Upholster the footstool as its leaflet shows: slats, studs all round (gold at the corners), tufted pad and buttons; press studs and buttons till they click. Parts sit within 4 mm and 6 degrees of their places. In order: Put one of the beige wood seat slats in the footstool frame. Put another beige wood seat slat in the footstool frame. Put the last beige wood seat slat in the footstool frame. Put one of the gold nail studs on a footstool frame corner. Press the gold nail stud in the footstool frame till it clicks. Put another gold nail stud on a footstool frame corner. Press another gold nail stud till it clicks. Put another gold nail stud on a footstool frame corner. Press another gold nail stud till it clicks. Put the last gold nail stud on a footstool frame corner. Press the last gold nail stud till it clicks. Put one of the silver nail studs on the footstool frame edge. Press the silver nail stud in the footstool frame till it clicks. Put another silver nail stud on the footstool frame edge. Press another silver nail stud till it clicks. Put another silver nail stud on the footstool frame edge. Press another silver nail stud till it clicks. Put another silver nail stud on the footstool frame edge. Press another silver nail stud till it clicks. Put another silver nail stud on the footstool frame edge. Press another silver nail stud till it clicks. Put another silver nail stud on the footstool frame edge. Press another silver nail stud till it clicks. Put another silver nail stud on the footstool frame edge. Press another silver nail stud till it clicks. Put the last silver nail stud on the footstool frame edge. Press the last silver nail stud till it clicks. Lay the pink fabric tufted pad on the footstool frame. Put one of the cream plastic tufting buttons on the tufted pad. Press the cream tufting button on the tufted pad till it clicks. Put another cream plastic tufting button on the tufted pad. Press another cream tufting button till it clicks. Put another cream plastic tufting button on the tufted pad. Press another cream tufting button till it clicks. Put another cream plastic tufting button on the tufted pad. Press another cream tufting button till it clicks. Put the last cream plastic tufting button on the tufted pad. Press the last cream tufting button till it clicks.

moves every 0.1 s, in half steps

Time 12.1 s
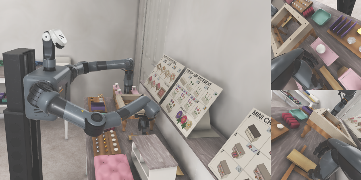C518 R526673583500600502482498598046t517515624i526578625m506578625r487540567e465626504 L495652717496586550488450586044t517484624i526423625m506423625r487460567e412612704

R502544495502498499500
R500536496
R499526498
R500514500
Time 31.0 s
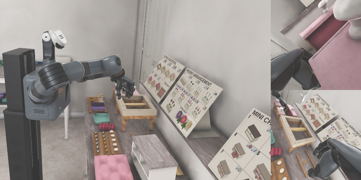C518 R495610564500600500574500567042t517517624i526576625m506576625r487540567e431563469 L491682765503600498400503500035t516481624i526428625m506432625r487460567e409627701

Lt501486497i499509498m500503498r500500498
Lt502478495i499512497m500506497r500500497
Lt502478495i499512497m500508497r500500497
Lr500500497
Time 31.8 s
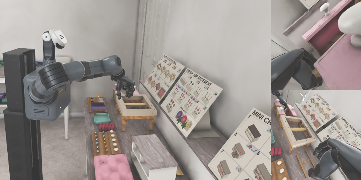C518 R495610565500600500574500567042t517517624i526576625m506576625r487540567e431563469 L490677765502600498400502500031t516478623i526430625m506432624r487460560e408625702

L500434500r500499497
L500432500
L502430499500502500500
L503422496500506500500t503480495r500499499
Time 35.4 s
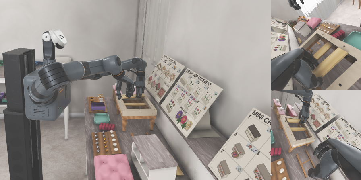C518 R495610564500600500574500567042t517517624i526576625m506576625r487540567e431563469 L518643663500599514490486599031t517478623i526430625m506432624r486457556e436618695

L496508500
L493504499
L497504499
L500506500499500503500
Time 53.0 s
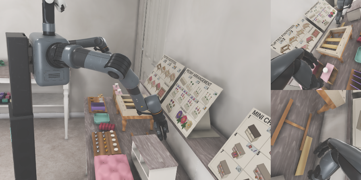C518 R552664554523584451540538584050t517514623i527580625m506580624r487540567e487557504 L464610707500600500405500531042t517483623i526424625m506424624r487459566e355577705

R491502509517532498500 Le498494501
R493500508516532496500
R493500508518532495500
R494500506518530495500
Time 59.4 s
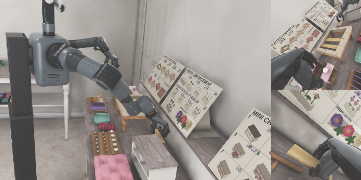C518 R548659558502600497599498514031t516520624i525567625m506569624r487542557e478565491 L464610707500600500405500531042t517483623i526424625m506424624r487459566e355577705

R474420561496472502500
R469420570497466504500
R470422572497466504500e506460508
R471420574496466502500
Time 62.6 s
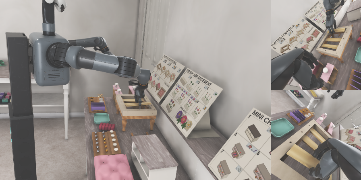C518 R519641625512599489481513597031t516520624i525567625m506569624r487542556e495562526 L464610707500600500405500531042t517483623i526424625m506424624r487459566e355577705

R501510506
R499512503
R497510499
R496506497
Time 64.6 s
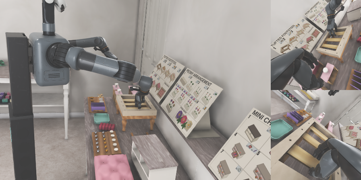C518 R519650626503600495484506599031t516520624i525567625m506569624r487542556e495568527 L464610707500600500405500531042t517483623i526424625m506424624r487459566e355577705

Rt500511498i500493498m500496499r500501500
Rt500504500i500498500m500499500r500501500
Rt500499500i500501500m500501500r500499500
Rt500499500i500501500m500501500r500499500
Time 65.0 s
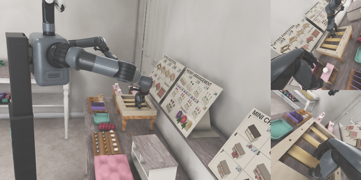C518 R519650626503600495484506599034t516518624i525568625m506570625r487542556e495568527 L464610707500600500405500531042t517483623i526424625m506424624r487459566e355577705

Rt500498500i500502500m500502500
Rt500498500i500502500m500502500
Rt500496500i501507500m500505500r500500502
Rt501499500i501507500m500505500r500499505
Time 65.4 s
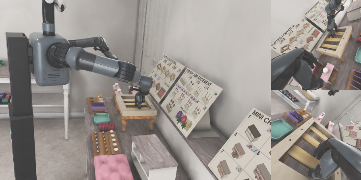C518 R519650626503600495484506599039t516516624i526571625m506572625r487542557e495568527 L464610707500600500405500531042t517483623i526424625m506424624r487459566e355577705

Rr500498506
Rt501502500r500498506
R500498500r500500505
R500482500r500500504
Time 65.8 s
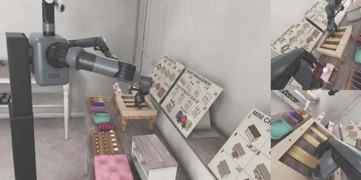C518 R519649626503600495484506599043t517517624i526577625m506576625r487540565e495568527 L464610707500600500405500531042t517483623i526424625m506424624r487459566e355577705

R498462501
R498442510r500500501
R500428525502498499500i500499499
R499434555503496501500
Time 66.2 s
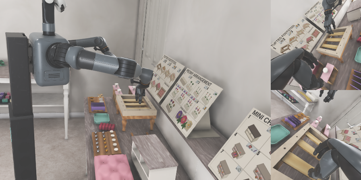C518 R519636629503600496483505598042t517517624i526576625m506576625r487540566e495563527 L464610707500600500405500531042t517483623i526424625m506424624r487459566e355577705

R497448583504494503500
R496460599502492504500e505496583
R499460600504492503500e501496588
R498460594504494503500e496496586
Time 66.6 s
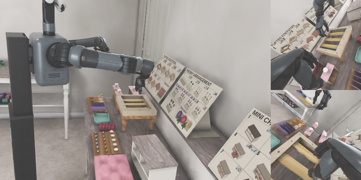C518 R518627650500600498478502597042t517517624i526576624m506576625r487540566e496563543 L464610707500600500405500531042t517483623i526424625m506424624r487459566e355576705

R497464583505494502500e491500577
R497472563e491498559
R498482539502498499500
R500490521502498499500
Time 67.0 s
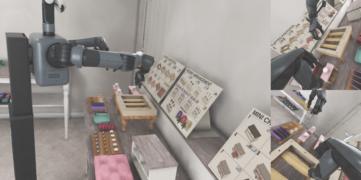C518 R518622662500600500475500597042t517517624i526576624m506576625r487540566e494562557 L464610707500600500405500531042t517483623i526424625m506424624r487459566e355577705

hold
hold
hold
hold
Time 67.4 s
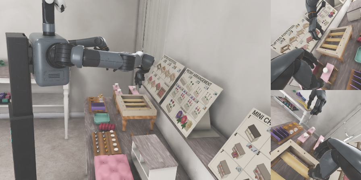C518 R518622662500600500475500597042t517517624i526576624m506576625r487540566e494562557 L464610707500600500405500531042t517483623i526424625m506424624r487459566e355577705

B500500499
B498500493
B495500480
R500498496 B491500465
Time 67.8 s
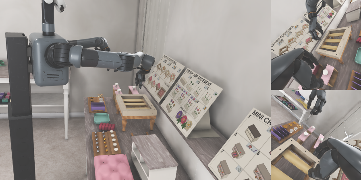C518 R519622657500600500478500598042t517517624i526576624m506576625r487540566e493562555 L468610704500600500406500534042t517483623i526424625m506424624r487459566e357577705

R501498493 L502498495 B487501451
B484501441
R501498493 B482501434
L499498498 B481501428
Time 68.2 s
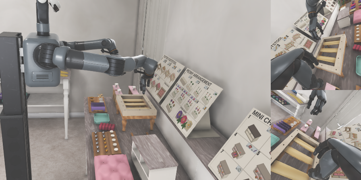C518 R525622627500600500496500600042t517517624i526576624m506576625r487540566e482562533 L483610683500600500414500551042t517483623i526424625m506424624r487459566e373577704

B480501425
L499500498 B480502425
B481501429
B482501434
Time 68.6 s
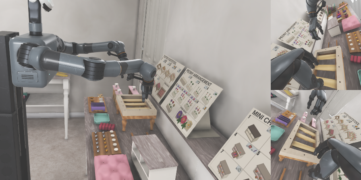C518 R524622591500600500518500598042t517517624i526576624m506576625r487540566e461562508 L495610654500600500427500568042t517483623i526424625m506424624r487459566e393577699

B484501443
B487501453
R500500504 L500500504 B491501467
B495500481
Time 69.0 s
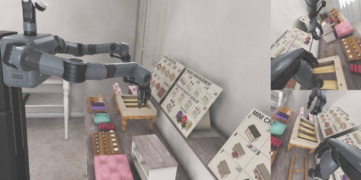C518 R520622570500600501530499595042t517517624i526576624m506576625r487540566e445562494 L499610636500600500436500577042t517483623i526424625m506424624r487459566e405577693

R503502505 L501502506
hold
hold
hold
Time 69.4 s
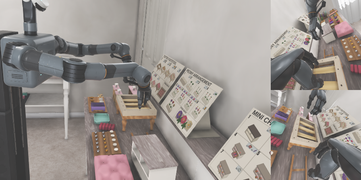C518 R520622570500600500531500595042t517517624i526576624m506576625r487540566e444562494 L500610637500600500437500577042t517483623i526424625m506424624r487459566e406577693

hold
hold
hold
hold
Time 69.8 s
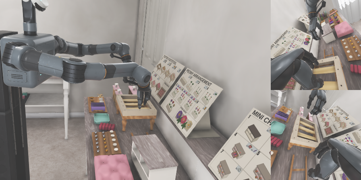C518 R520622570500600500531500595042t517517624i526576624m506576625r487540566e444562494 L499610636500600500436500577042t517483623i526424625m506424624r487459566e406577693

hold
Lt500504501i501494501m500506497
Lt500514501i502484501m500521485
Lt500524500i502477500m500530466
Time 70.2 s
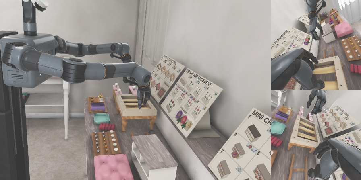C518 R520622570500600500531500595042t517517624i526576624m506576625r487540566e444562494 L499610636500600500437500577049t517491625i527413626m506439615r487459566e406577693

Lt500525498i502478498m500524459
Lt500517497m500511468
Lm500502487
Lm500500495
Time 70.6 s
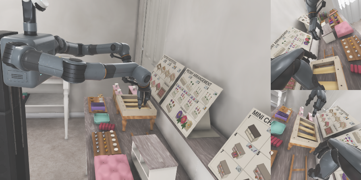C518 R520622570500600500531500595042t517517624i526576624m506576625r487540566e444562494 L499610636500600500437500577070t517512622i529395624m506456578r487459566e406577693

Lm500500497
Li500499500
L498504496t500496501i499503501
L494512485t500491502i499509501
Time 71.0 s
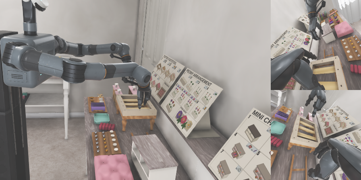C518 R520622570500600500531500595042t517517624i526576624m506576625r487540566e444562494 L499611636500600500437500577067t517511623i529397625m506456575r487459566e406577693

L489522470t500490502i499512501
L482536453502498499500t500488501i499511500
L476546442503498496500t500489500i499510500
L472554434t500491500i499510500
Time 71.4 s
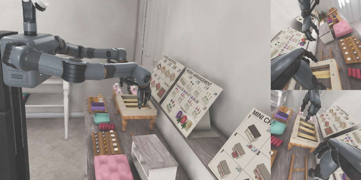C518 R520622570500600500531500595042t517517624i526576624m506576625r487540566e444562494 L495619625501600501436500577045t517496624i527412625m506456575r487459566e406580692

L472558429501500497500t500491500i499510500
L472558426501498497500t500490500i499510500
L472558426501498497500t500491500i499511500
L471558427503500496500t500492500i499512500
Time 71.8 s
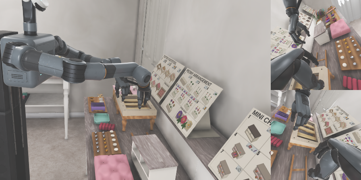C518 R520622570500600500531500595042t517517624i526576624m506576625r487540566e444562494 L490632610503600502435500576028t517486624i526426625m506456575r487459566e407589688

L471558427t500493500i499506500
L471558427502498499500t500492500i499506500
L472558429501498497500t500498499i500503499
L472558429503498496500t500495499i499509498m500500499r500500499
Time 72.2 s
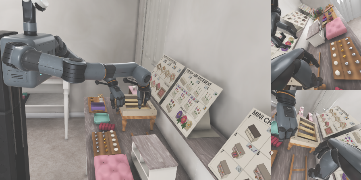C518 R520622570500600500531500595042t517517624i526576624m506576625r487540566e444562494 L484645594504600504434500575017t517479624i525433625m506456575r487459566e409601680

L471558427i500501500m500499500r500500501
L472558426501500497500t500495499i500504499m500499500r500501500
L471558427503500496500t500501501i500497501m500500501r500500501
L471558427503498496500t500500501i500499500
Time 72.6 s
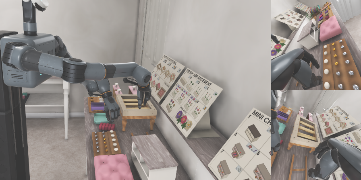C518 R520622570500600500531500595042t517517624i526576624m506576625r487540566e444562494 L478657578506600506434500575014t517476623i525435625m506456575r487460567e409612669

L472556431t501493499i500506498m500501498r500500498
L475554436501498497500t500498500i500498500m500501500r500500499
L480548449t500499500i500497501m500500501r500500501
L487538471m500500501r500500501
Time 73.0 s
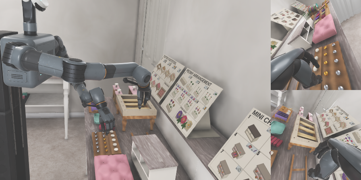C518 R520622570500600500531500595042t517517624i526576624m506576625r487540566e444562494 L473668566507600507433500574011t517473624i525434625m506457575r487460567e407620658

L494528489
L498514496
hold
hold
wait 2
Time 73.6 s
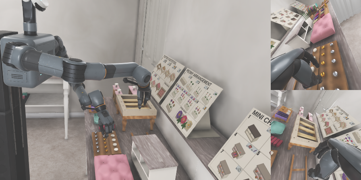C518 R520622570500600500531500595042t517517624i526576624m506576625r487540566e444562494 L473671565507600506433500574012t517474624i525433625m506457575r487460567e407621657

L500510504
L499522507
L498528505
L499526503
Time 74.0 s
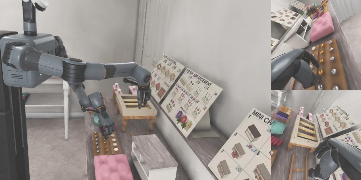C518 R520622570500600500531500595042t517517624i526576624m506576625r487540566e444562494 L473675566507600506433500574012t517474624i525433625m506457575r487460567e406622657

L498520501
L500514500
hold
hold
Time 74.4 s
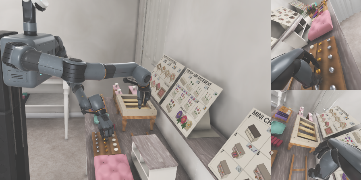C518 R520622570500600500531500595042t517517624i526576624m506576625r487540566e444562494 L473678566507600506433500574012t517474624i525434625m506457575r487460567e405622656

hold
Lt500494500i500506500
hold
Lt500494500i500506500
Lt500495500i500506500
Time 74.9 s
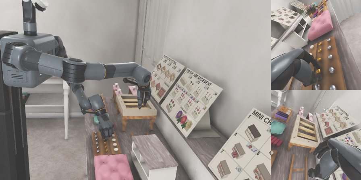C518 R520622570500600500531500595042t517517624i526576624m506576625r487540566e444562494 L473678566507600506433500574004t517468624i525439625m506457575r487460567e405622656

Lt500495500
Lt500497499i499505498
Lt501494497i499508496m500500497r500500498
Lt501490496i499511495r500500497
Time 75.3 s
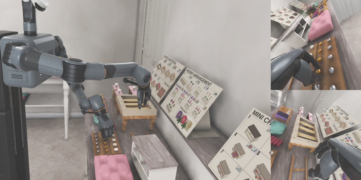C518 R520622570500600500531500595042t517517624i526576624m506576625r487540566e444562494 L473678566507600506433500574002t516467623i525441625m506457573r487460566e405622656

L498490501m500500497r500500497
L498472501m500500497r500500497
L502456512t503491498m500500497r500500497
L503444532m500500497r500500497
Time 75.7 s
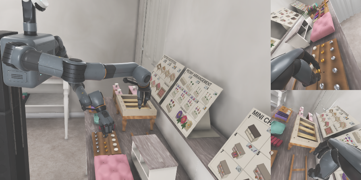C518 R520622570500600500531500595042t517517624i526576624m506576625r487540566e444562494 L473671568507600506433500574001t516466623i525441625m506456570r487460562e405621658

L506442558500498500500m500500497r500500497
L510448583500496500500
L512452595500494500500m500500497r500499497
L511454598501494502500
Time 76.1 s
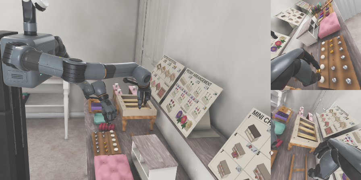C518 R520622570500600500531500595042t517517624i526576624m506576625r487540566e444562494 L475660586508600506430501572001t516466623i525441625m506456566r487459558e402614671

L510454596501496502500m500500497
L511454598500496500500m500499498r500499499
L512454600500494500500
L512454600501494502500e475418561
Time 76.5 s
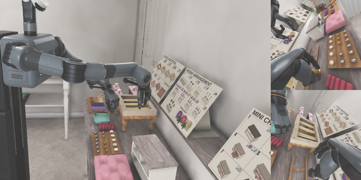C518 R520622570500600500531500595042t517517624i526576624m506576625r487540566e444562494 L477651605507600507428501570001t516466623i525441625m506456564r487458557e396600685

L512454600501494502500e475410556
L511454598
L511456598500496500500
L512458600502494499500
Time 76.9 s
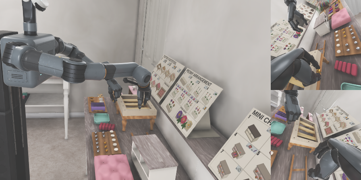C518 R520622570500600500531500595042t517517624i526576624m506576625r487540566e444562494 L479640629507600507426501567002t516466623i525441625m506455564r487458557e390580696

L512464604502494499500
L511472607501494502500
L511482607501494502500
L512490609500494500500e479440500
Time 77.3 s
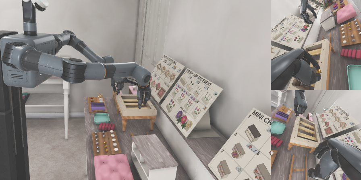C518 R520622570500600500531500595042t517517624i526576624m506576625r487540566e444562494 L482634652506600508423500564002t516466623i525441625m506455564r487458557e385557699

L511498607500494500500e479478500
L510502601
L509506581502496499500
L504516550
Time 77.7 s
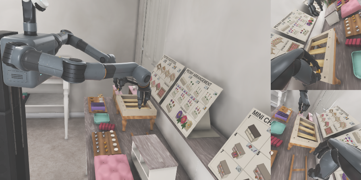C518 R520622570500600500531500595042t517517624i526576624m506576625r487540566e444562494 L484635671507599507421501562002t516466623i525441625m506455564r487458557e381556700

L501516524
L502510508501500502500
L500502500t504490497r500499499
hold
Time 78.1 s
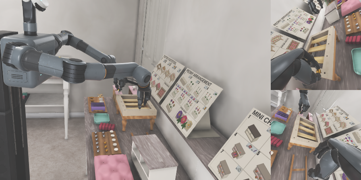C518 R520622570500600500531500595042t517517624i526576624m506576625r487540566e444563494 L484637672506600508421500561002t517466623i525441625m506455564r486457556e381558700

hold
L500500500
hold
L503506496503500501500
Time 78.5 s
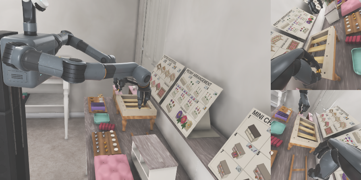C518 R520622570500600500531500595042t517517624i526576624m506576625r487540566e444563494 L484637673506600508421500561002t517466623i525441625m506455564r486457556e381558700

L502514492507500501500
L502516495e515492499
L501516497
L500514500
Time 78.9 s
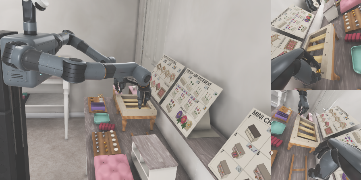C518 R520622570500600500531500595042t517517624i526576624m506576625r487540566e444562494 L484641672505599511421498561002t517466623i525441625m506455564r486457556e384557699

L497514499
L500512500
L500512500
hold
